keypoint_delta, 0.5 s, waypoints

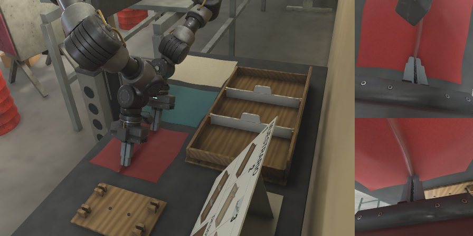R -215 713 772, -21 88 -42, 90 0 -44, 3. L -133 714 945, -20 88 -42, -90 0 44, 3. Base. Camera 734, -4 58 81, 100 7 0

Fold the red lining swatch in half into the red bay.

R509400497504500498495500502 L508400495503499497495499501
